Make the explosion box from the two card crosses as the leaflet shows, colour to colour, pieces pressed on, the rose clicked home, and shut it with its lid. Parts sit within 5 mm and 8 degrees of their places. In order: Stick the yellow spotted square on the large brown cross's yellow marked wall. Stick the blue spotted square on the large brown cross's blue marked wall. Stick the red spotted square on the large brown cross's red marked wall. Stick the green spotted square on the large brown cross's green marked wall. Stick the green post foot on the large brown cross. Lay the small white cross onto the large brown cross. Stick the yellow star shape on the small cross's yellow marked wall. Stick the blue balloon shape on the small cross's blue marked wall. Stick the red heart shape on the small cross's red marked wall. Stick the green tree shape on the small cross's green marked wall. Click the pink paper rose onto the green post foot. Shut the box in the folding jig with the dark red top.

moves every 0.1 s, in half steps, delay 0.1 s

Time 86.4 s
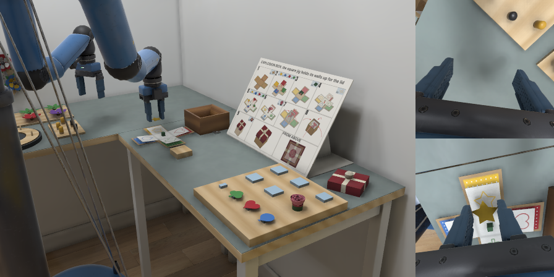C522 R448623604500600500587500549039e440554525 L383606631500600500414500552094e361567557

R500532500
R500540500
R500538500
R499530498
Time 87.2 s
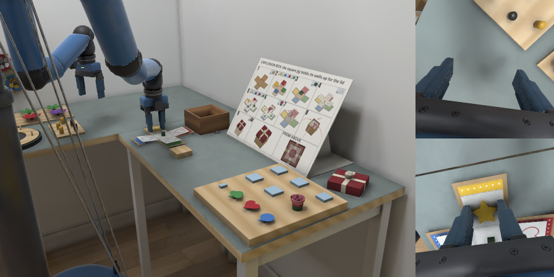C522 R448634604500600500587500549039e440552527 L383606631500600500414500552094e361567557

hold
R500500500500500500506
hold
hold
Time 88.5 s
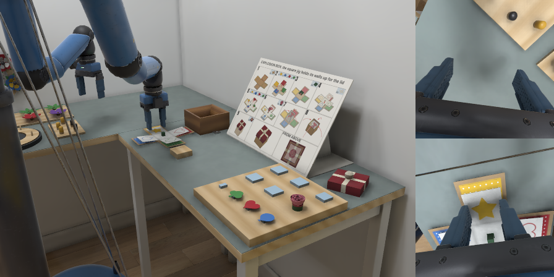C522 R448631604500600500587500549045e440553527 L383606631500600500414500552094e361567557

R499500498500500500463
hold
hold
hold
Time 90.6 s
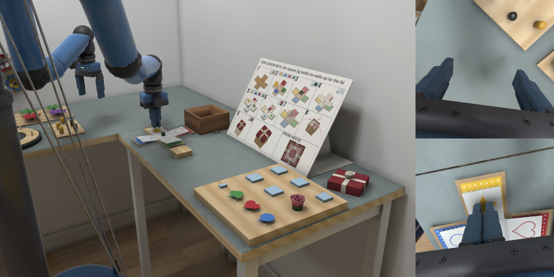C522 R448630604500600500587500549006e440553526 L383606631500600500414500552094e361567557

R518440463500514500540
R534448429500524500540
R546470405498528501529
R552490396498530501500
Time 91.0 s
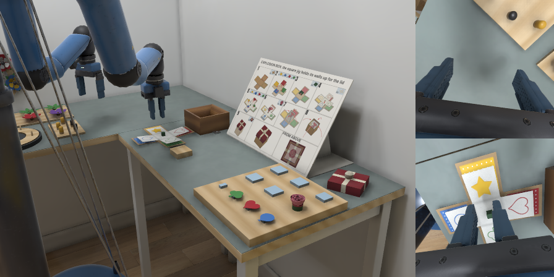C522 R452618596500600501591500541033e440558516 L383606632500600500414500552094e361567557

R553500393497530499500
R553502393497528499500
R553502393498528501500
R555502393500530500500
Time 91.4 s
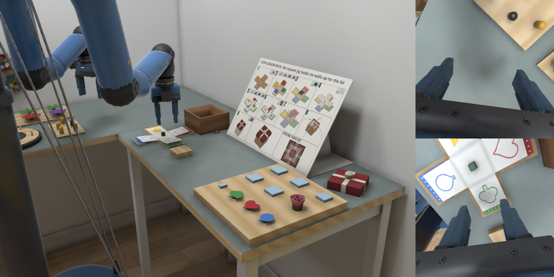C522 R462617576500600500597500522048e441565496 L383606631500600500414500552094e361567557

R554502391499530498500
R552500392497530499500
R553500393497530499500
R555502393497530499500
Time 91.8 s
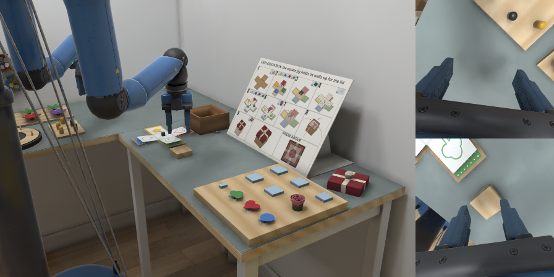C522 R475617550500600501600500497048e437567480 L383606631500600500414500552094e361567557

R555502393497530499500
R553500393499530498500
R553500393499530498500
R552502392498528501500
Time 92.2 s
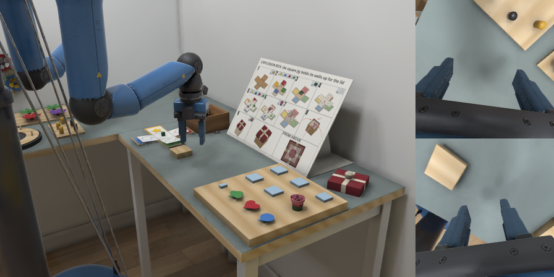C522 R485617529500600500597500478048e429567471 L383606631500600500414500552094e361567557

R554502391498528501500
R553500393497530499500
R555500393497530499500
R555500393497530499500
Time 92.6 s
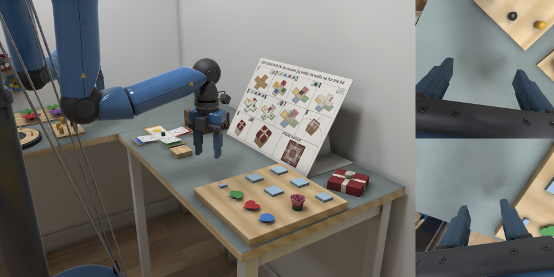C522 R498617503499600501589501454048e425567473 L383606631500600500414500552094e361567557

R554500391497530499500
R553500393497528499500
R555500393497530499500
R554500391497530499500
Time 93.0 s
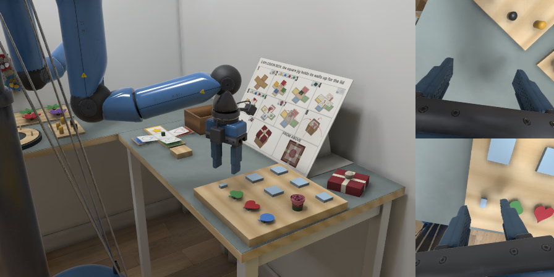C522 R510617480500600501577501436048e431567477 L383606631500600500414500552094e361567557

R554500391497530499500
R553500393497528499500
R551502399498528501500
R546504409498526501500
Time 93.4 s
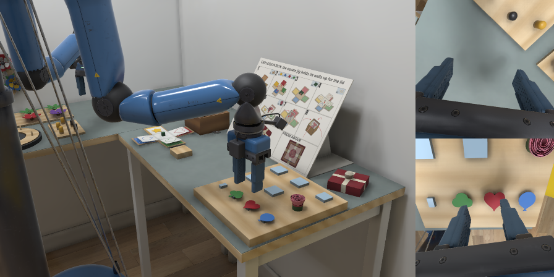C522 R521617457500600501560500420048e444567475 L383606631500600500414500552094e361567557

R532512434497518499500
R518518463497510499500
R507512484
hold
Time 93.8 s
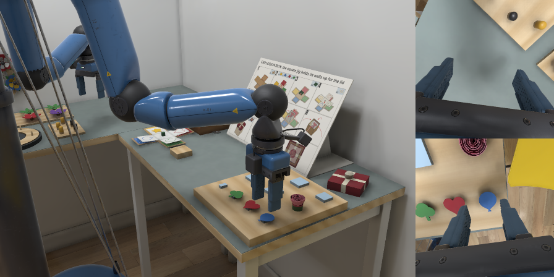C522 R528619443500600500549500413048e454565470 L383606631500600500414500552094e361567557

R500500500
hold
hold
hold
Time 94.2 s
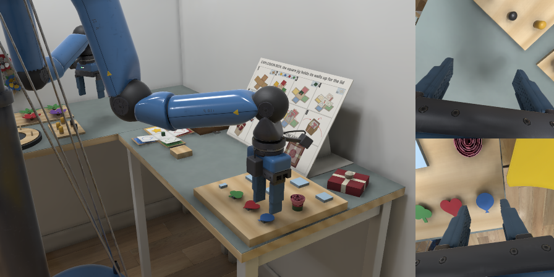C522 R529620442500600499548500412048e454565470 L383606631500600500414500552094e361567557

R499500498
hold
hold
hold
R500520500500500500491
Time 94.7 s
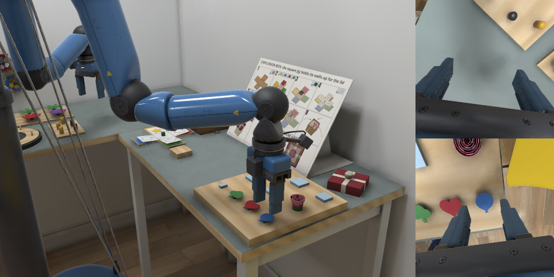C522 R529620441500600499548499412048e454565470 L383606631500600500414500552094e361567557

R499538498
R499538498
R500526500
R500514500
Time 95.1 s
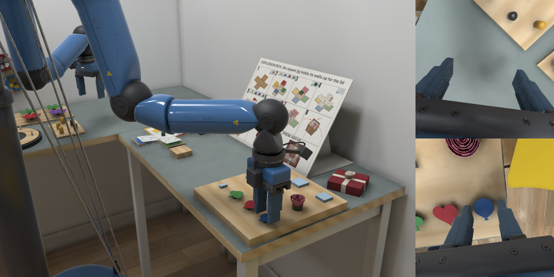C522 R529627441500600500548500412039e454565470 L383606631500600500414500552094e361567557

hold
hold
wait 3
R498500501502500499497
R498500501502500499496
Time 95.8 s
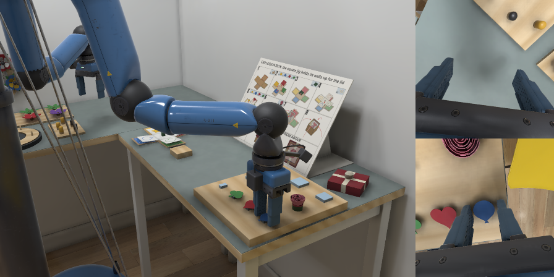C522 R529628441500600499548499412039e454565470 L383606631500600500414500552094e361567557

R500498500
hold
R500500500498500501497
R500500500
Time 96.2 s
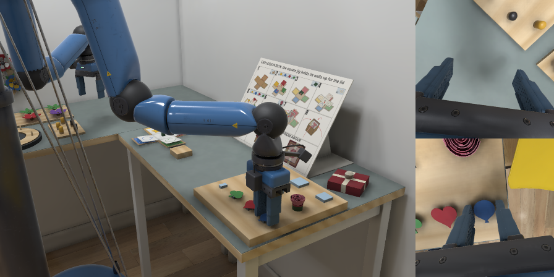C522 R529628441500600500548500412035e454565470 L383606631500600500414500552094e361567557

R500500500500500500497
hold
hold
hold
R500474500500498500500
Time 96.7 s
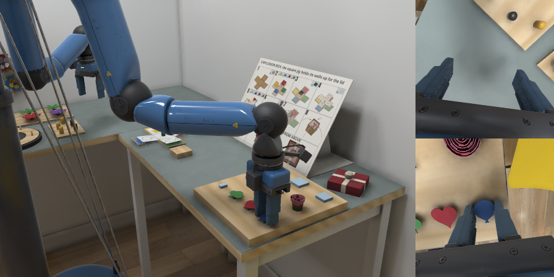C522 R529628441500600500548500412031e454565470 L383606631500600500414500552094e361567557

R495448508500492500500
R475446540500472500500
R454460574500448500500
R443476591500438500500
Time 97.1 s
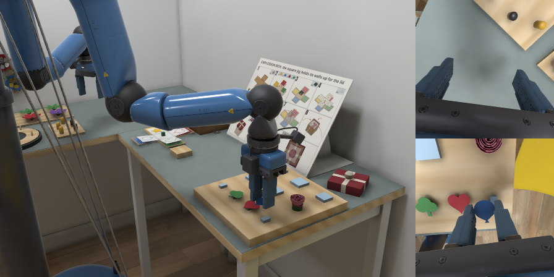C522 R526620445500600500557500418031e451566471 L383606631500600500414500552094e361567557

R440492599501436502500
R438500599501436502500
R440502601501436502500
R452502602503436501500
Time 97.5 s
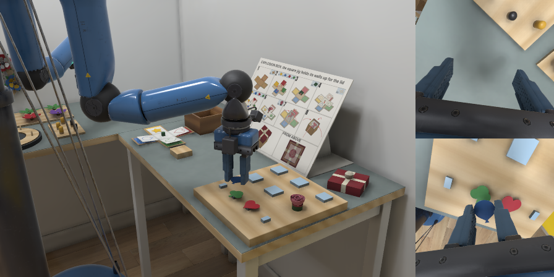C522 R512617469500600499591499458031e435567477 L383606632500600500414500552094e361567557

R461502603503436501500
R448502602502436499500
R430500602502438499500
R421500600501438502500
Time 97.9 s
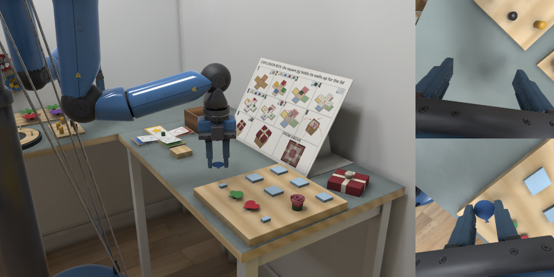C522 R501617491501600499600499505031e424567475 L383606631500600500414500552094e361567557

R419500596501436502500
R428502597503436501500
R435502598503436501500
R438500599501436502500
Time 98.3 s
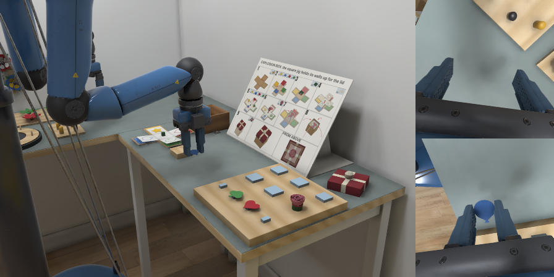C522 R485617512501600499586500551031e419565467 L382606631500600500414500552094e361567557

R439500601501436502500
R439500601503436501500
R436500600503436501500
R436500600501436502500
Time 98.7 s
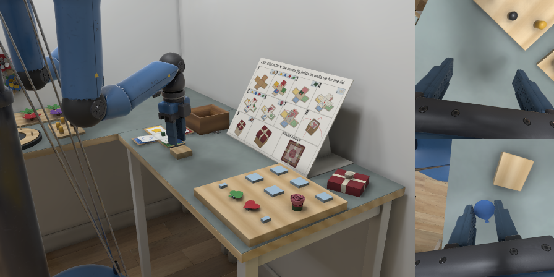C522 R471617534501600500552500585031e428566466 L383606631500600500414500552094e361567557

R439500601501438502500
R439500601501438504500
R437500602501436502500
R437500602501436502500
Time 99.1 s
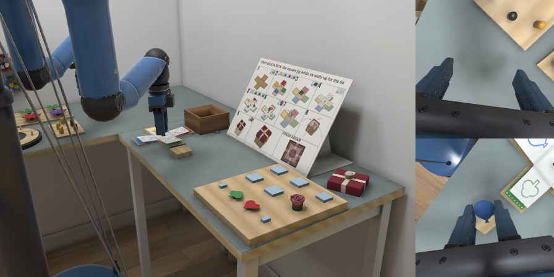C522 R458617556500600499507501600031e435567478 L383606631500600500414500552094e361567557

R438500599501436502500
R442506593503440501500
R448514582503448501500
R467524552501466502500
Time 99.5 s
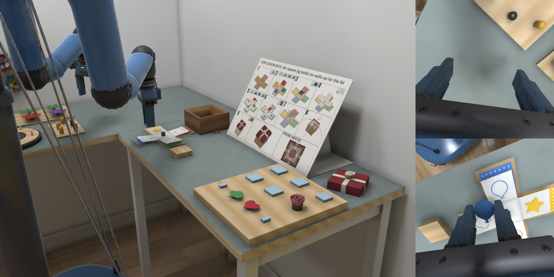C522 R445618577500600500461500592031e437565496 L383606631500600500414500552094e361567557

R485530523501484502500
R496522506
hold
hold
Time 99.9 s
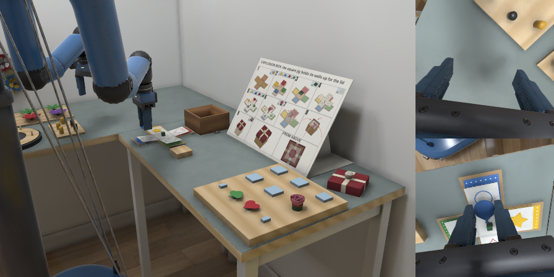C522 R442623582500600500451500587031e437564502 L383606631500600500414500552094e361567557

hold
hold
hold
R501500502
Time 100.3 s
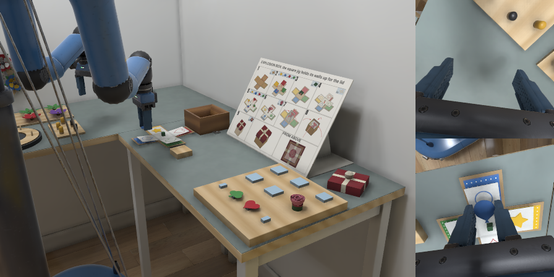C522 R442623582500600500451500587031e437564502 L383606631500600500414500552094e361567557

hold
hold
hold
R500514500
R501532497500498500500
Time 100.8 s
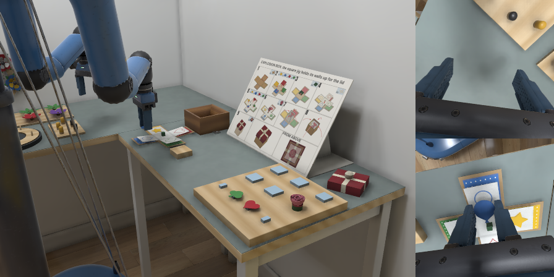C522 R442623582500600500451500587031e437564502 L383606631500600500414500552094e361567557

R501538497
R502538499500498500500
R502528499
R500518500
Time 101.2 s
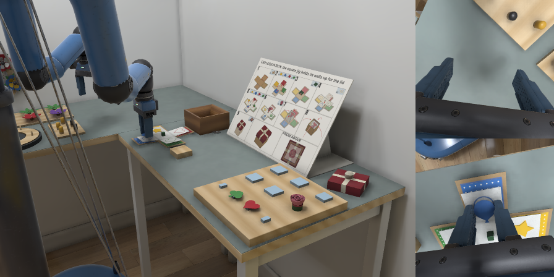C522 R442630582500600500450500587031e437564503 L383606631500600500414500552094e361567557

hold
R500502500
hold
hold
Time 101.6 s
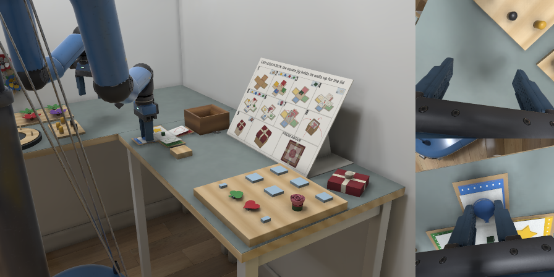C522 R442634582500600500450500587031e437564503 L383606631500600500414500552094e361567557

R500500500500500500506
hold
hold
hold
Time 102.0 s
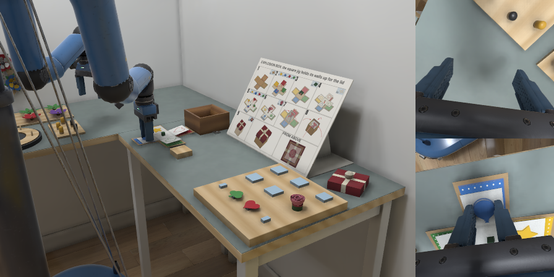C522 R442634582500600500450500587031e437564503 L383606631500600500414500552094e361567557

hold
hold
R499496498
R499488498
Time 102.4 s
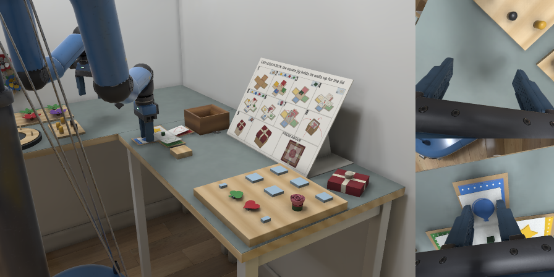C522 R442634582500600500450500587037e437564503 L383606631500600500414500552094e361567557

R500482500
R500486500
hold
hold
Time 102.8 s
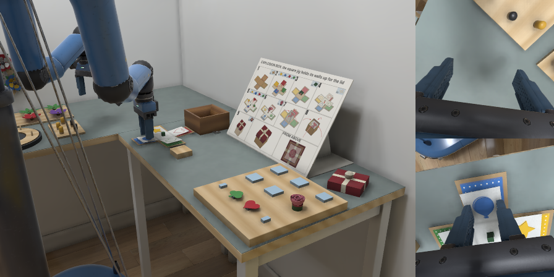C522 R442631582500600500450500587037e437564503 L383606631500600500414500552094e361567557

hold
R500500500500500500471
hold
hold
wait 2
